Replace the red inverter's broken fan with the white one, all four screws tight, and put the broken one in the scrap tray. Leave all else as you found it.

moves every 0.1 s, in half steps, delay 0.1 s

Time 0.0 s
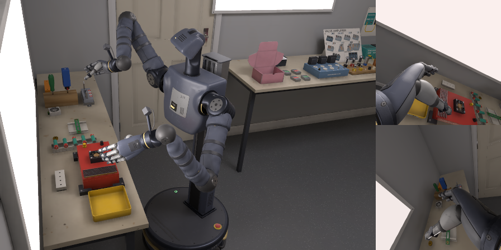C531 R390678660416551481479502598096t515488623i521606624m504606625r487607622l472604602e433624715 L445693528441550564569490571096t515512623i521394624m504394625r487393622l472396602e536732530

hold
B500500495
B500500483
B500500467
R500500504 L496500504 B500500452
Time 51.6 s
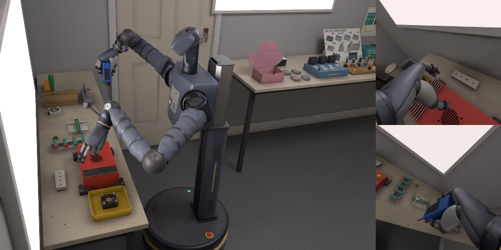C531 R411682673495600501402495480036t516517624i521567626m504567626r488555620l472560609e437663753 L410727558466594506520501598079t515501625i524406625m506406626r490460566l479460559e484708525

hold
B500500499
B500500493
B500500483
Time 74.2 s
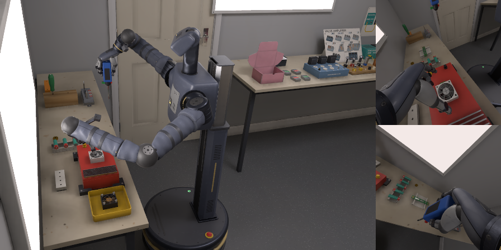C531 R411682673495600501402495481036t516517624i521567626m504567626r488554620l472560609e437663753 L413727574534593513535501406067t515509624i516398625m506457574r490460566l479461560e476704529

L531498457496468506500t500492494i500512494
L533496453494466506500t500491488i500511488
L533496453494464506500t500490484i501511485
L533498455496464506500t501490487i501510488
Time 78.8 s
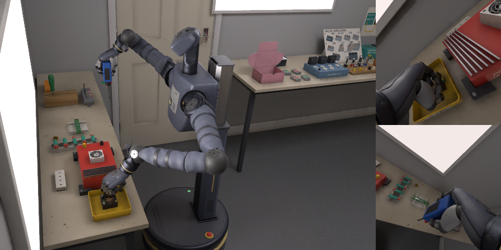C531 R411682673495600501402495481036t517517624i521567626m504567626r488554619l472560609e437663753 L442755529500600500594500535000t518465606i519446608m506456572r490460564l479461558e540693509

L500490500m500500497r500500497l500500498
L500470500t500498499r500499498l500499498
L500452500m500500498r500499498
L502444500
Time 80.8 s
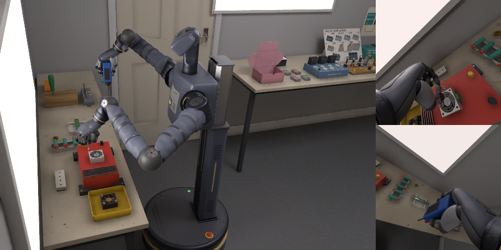C531 R411682673495600501402495481036t517517624i521567626m503567626r488554619l472560609e437663753 L406728577500600500594500535000t517465606i520446608m506456568r490459561l479460555e480706527

hold
Ri499474490r501499500
hold
L506504500496498500500
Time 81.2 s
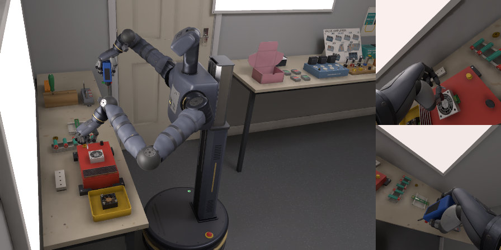C531 R411682673495600501402495481036t517517624i521567626m503567626r488554620l472560609e437663753 L405728577500600500594500535000t517465606i520446608m506456568r490459561l479460555e478706528

L514510502492498502500
L514516504492500502500
L508518502
L502516500
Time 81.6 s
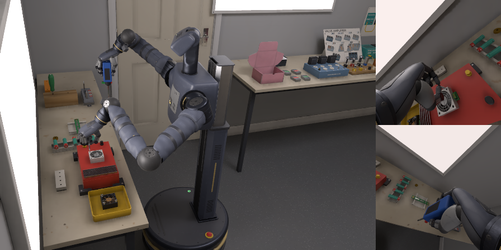C531 R411682673495600501402495481036t517517624i522567626m503567626r488554620l472560609e437663753 L407730578499600496593503536000t517465606i520446608m506456568r490459561l479460555e479707528

L502512500
L500506500
L500502500
hold
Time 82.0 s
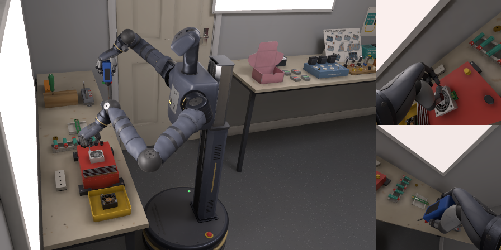C531 R411682673495600501402495481036t517517624i522567626m503567626r488554620l472560609e437663753 L407733578499600496593502536000t517465606i520446608m506456568r490459561l479460555e479708528

hold
L502514498500500498500
L502526498500502498500
L500526500
L500520500
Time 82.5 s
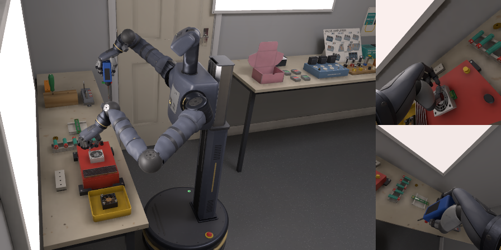C531 R411682673495600501402495481036t517517624i522567626m503567626r488554620l472560609e437663753 L408736578500600495594502535000t517465606i520446608m506456568r490459561l479460555e480710528

L500510500
hold
L500500500i500503499
hold
Li500502499
Lt500499500i500501500
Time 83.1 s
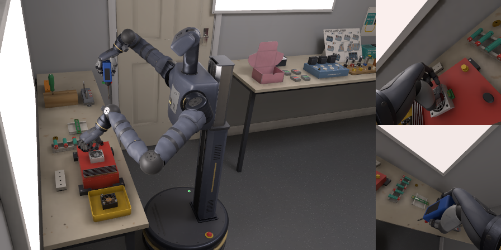C531 R411682673495600501402495481036t517517624i522567626m503567626r488554620l472560609e437663753 L408738578500600496594502535000t517466607i519447608m506456568r490459561l479460555e481711528

Lt500501500i500499500
Lt500502500i500497500
Lt500504501i500496500
Lt500507501i499490500m500500502r500500501l500500501
Lt500503500m500500504r500500502l500501502
Lm500500505l500501503
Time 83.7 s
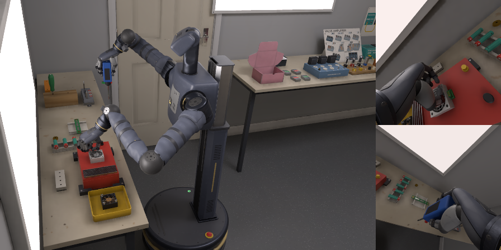C531 R411682673495600501402495481036t517517624i522567626m503567626r488554620l472560609e437663753 L407738578500600496594502535008t517471607i519440608m506457569r490459561l479460555e481711528

L500496500m500500504r500500502
L500474500r500500502
L504454494r500500502l500500502
L523458467i499500500m500500501r500500502
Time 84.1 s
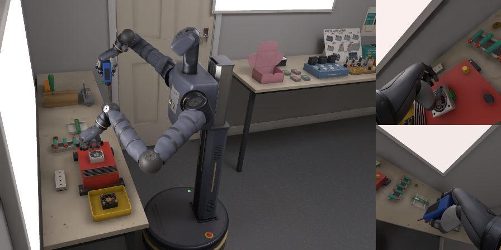C531 R411682673495600501402495481036t517517624i522567626m503567626r488554620l472560609e437663753 L407735578500600496594502535009t517471607i518436608m506457574r490459564l478461558e480710528

L542474439
L552488421502500500500e581480448
L556498414r500500501l501500500e597482447
L556502416502500500500e601480455
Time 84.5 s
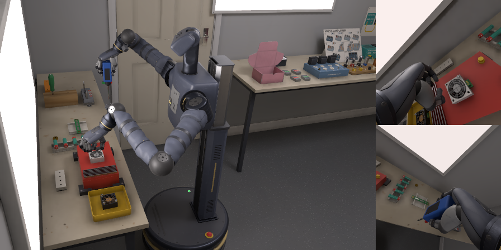C531 R411682673495600501402495481036t517517624i522567626m503567626r488554620l472560609e437663753 L416730564500600496594502535009t517471607i518436608m506457574r490459565l478461560e491706520

L554500418502500500500
L556500416502500500500
L556502416502500498500
L556500416
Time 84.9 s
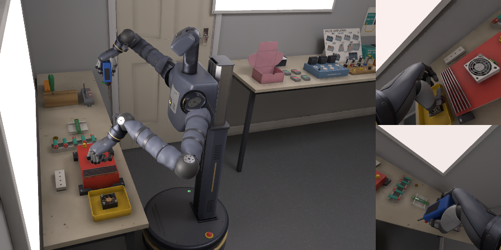C531 R411682673495600501402495481036t517517624i522567626m503567626r488554620l472560609e437663753 L428730545500600498594501535009t517471607i518436608m506457574r490459566l479461560e514701511

L554500416502500500500
L554502416
L554506418502498500500
L546532433
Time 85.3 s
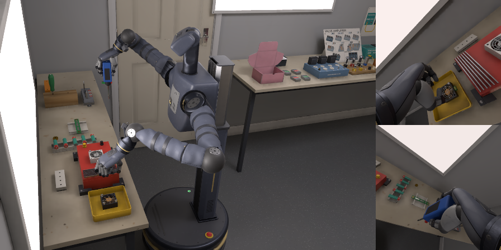C531 R411682673495600501402495481036t517517624i522567626m503567626r488554620l472560609e437663753 L440731526500600499594500535009t517471607i518436608m506457574r490459566l479461560e537691509

L533562451502500500500
L515578474
Rt500541486 L504580492
L502566500
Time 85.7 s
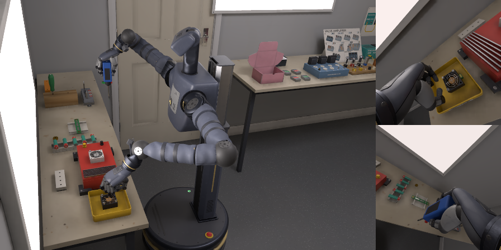C531 R411682673495600501402495481036t517517624i522567626m503567626r488554620l472560609e437663753 L446744517500600500593500535009t517471607i518436608m506457574r490459566l479461560e547684510

L502544502
L500522502
hold
hold
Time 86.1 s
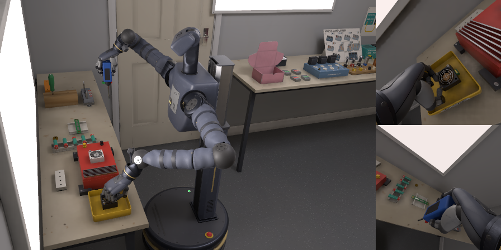C531 R411682673495600501402495481036t516517624i522567626m503567626r488554620l472560609e437663753 L446753517500600500593500536009t517471607i518436608m506457574r490459566l479461560e546686510

hold
L500508500
Rm502483492 L500514502500502500500
L500512502
hold
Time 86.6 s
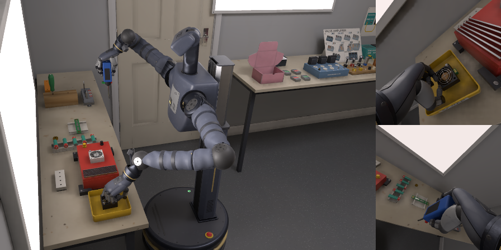C531 R411682673495600501402495481036t516517624i522567626m504567626r488554620l472560609e437663753 L446755518500600500594500535009t517471607i518436608m506457574r490459566l479461560e546687510

hold
hold
Lt501495500i501505500
Rt502541486m500483493
Lt500495500i501506500
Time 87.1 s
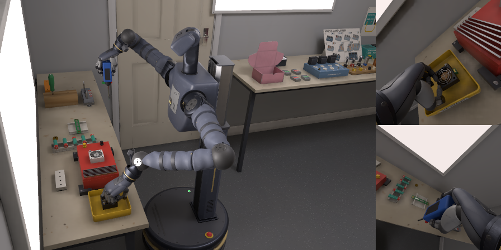C531 R411682673495600501402495481036t515517624i522567626m505567626r488554620l472560609e437663753 L446755518500600500594500535008t517470607i518437608m506457574r490459566l479461560e546687510

Li501506500
Li500506500
Lt500499500i500506500
Li500503499
